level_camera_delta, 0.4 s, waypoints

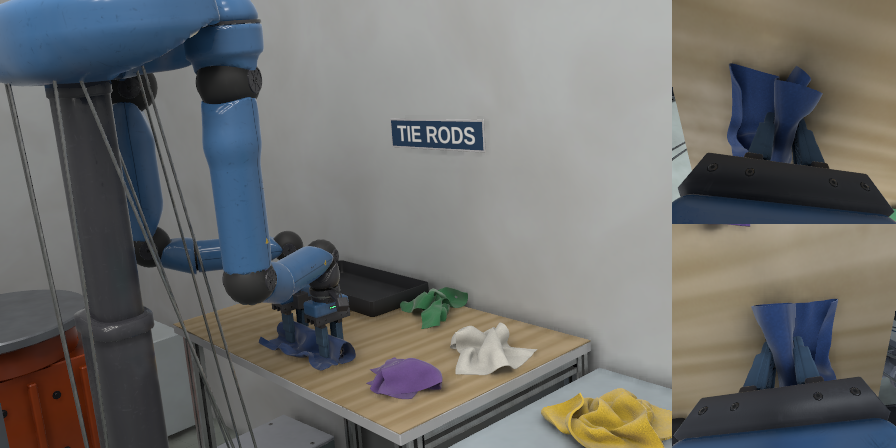R -74 667 1694, 1 100 0, -80 1 -60, 28. L -158 666 1806, 0 100 0, 80 0 60, 28. Base. Camera 1544, -2 22 98, 100 9 0

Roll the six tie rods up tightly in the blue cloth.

R500502500500500500498 L500501500500500500497 B500500500
